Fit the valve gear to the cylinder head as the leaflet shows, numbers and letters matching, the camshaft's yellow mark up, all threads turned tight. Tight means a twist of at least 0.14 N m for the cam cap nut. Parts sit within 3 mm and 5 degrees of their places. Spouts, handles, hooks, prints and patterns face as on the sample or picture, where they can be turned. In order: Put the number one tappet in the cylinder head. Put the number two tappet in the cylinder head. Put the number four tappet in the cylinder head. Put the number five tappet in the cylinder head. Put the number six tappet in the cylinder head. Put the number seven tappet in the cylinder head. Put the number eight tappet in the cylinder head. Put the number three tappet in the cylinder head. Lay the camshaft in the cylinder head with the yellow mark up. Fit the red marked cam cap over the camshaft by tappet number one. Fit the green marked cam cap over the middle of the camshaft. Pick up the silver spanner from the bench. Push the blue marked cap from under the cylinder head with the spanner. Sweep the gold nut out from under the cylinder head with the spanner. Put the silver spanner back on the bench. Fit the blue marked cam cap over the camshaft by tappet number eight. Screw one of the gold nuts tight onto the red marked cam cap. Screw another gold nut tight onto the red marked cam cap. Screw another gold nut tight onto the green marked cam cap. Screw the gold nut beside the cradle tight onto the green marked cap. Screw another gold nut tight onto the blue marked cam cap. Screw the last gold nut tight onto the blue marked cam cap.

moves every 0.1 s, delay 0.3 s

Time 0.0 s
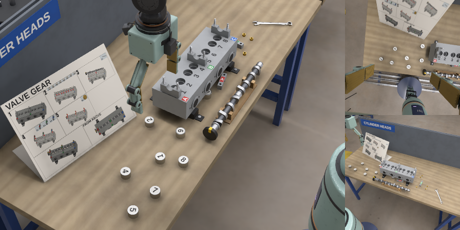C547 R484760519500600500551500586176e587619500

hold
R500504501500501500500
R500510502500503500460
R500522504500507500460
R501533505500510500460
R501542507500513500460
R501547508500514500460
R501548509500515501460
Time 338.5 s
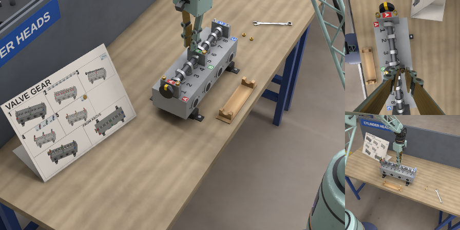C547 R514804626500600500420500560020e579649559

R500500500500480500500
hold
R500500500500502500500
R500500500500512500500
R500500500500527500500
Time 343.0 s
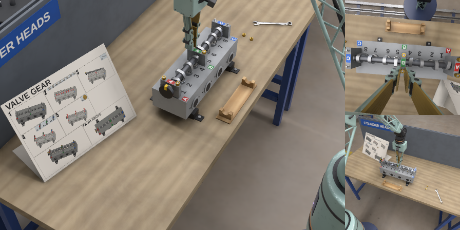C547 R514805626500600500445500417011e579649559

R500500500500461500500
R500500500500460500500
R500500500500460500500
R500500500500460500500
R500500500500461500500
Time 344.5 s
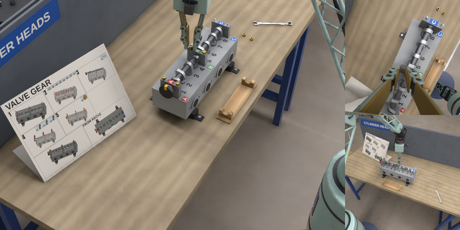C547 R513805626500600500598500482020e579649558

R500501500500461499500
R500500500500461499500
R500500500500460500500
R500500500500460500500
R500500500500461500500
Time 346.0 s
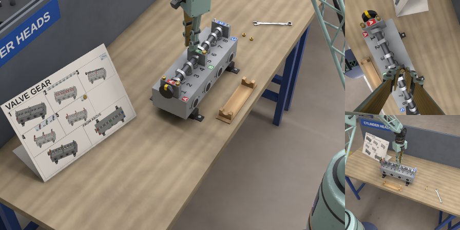C547 R514804626500600500442500581020e579649559

R500500500500461500500
R500500500500467500480
R500500500500480500500
R500500500500492500500
R500500500500501500500
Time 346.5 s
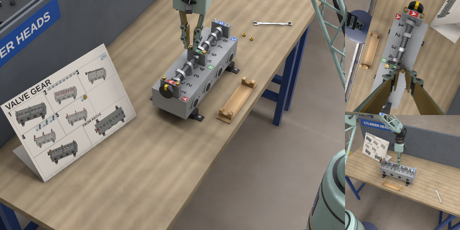C547 R514804626500600500402500520020e579649558

R500500500500513500500
R500500500500528500500
R500500500500537500500
R500500500500540500500
R500500500500541500500
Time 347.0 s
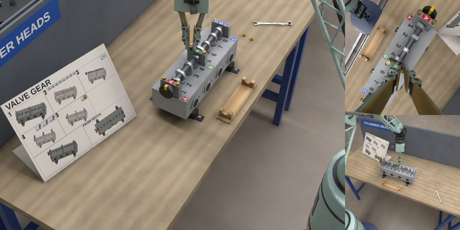C547 R514804626500600500402500521012e579649559

R500500500500541500500
R500500500500540500500
R500500500500540500500
R500500500500541500500
R500500500500541500500
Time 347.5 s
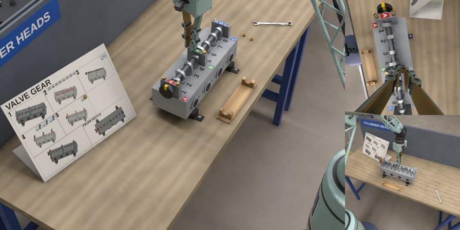C547 R514805626500600500445500583011e579649559

R500500500500540500500
R500500500500540500500
R500500500500541500500
R500500500500540500500
R500500500500540500500
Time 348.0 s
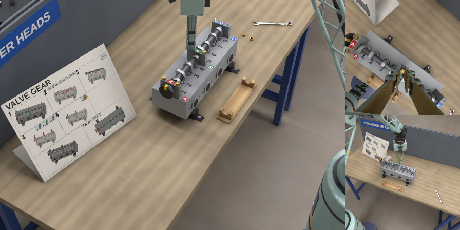C547 R514805626500600500519500598011e579649559

R500500500500541500500
R500500500500541500500
R500500500500540500500
R500500500500540500500
R500500500500540500500
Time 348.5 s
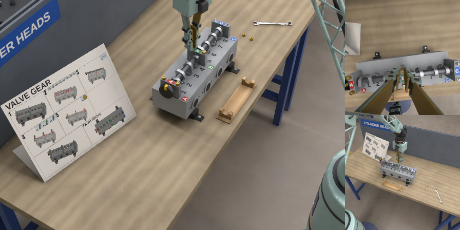C547 R514805626500600500582500557011e579649559

R500500500500540500500
R500500500500541500500
R500500500500541500500
R500500500500540500500
R500500500500540500500
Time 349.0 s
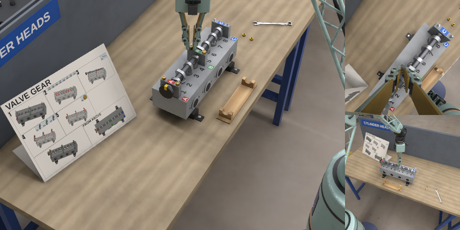C547 R514805626500600500599500483011e579649559

R500500500500541500500
R500500500500541500500
R500500500500540500500
R500500500500540500500
R500500500500541500500
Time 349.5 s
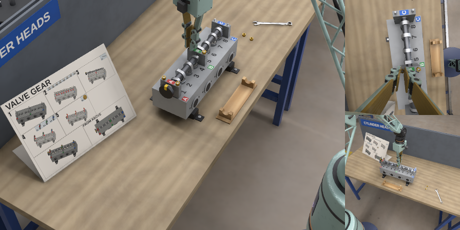C547 R514805626500600500558500418011e579649558

R500500500500533500500
R500500500500517500500
R500500500500506500500
hold
hold
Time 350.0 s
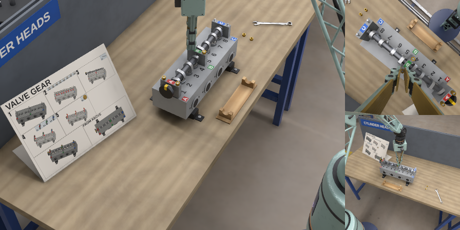C547 R514805626500600500496500400011e579649558

R500500500500501500510
hold
hold
hold
hold
hold
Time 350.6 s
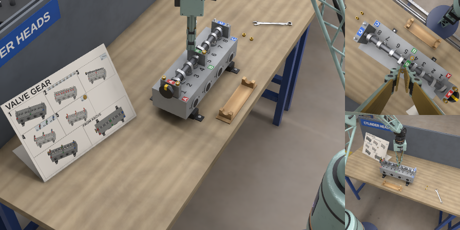C547 R514805626500600500494500400018e579649558

R500494501
R501489502500499500508
R506486505500496500500
R510487509500491500500
R516491515500486500500
R520496519500483500500
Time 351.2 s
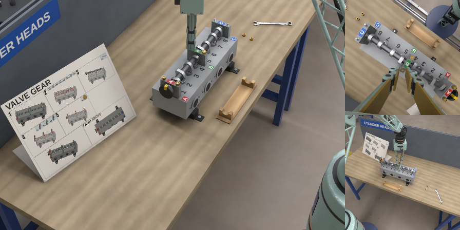C547 R514801627500600500495500400026e581647558

R521500521499481500500
R521500521500481500500
R522500521500481499500
R522500520501481499500
R521501521501481499500
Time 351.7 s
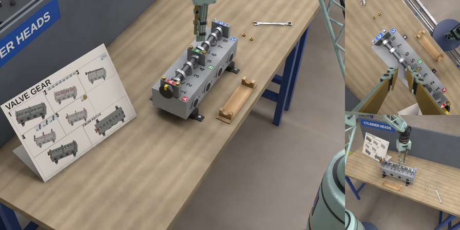C547 R524798636499600500525500403030e587647562

R521500521501481499500
R522500522501481500500
R522500521500482500500
R522500520500482499500
R521501521501481499500
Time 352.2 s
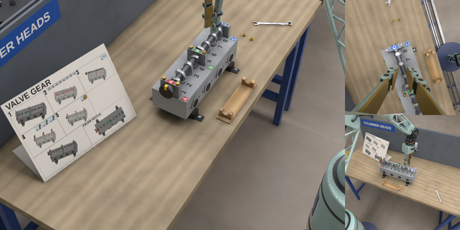C547 R535798648500600500558500418030e592648568

R521500521501481499500
R521499521501481500500
R521501521501481500500
R522502520501481499500
R522509520501481499500
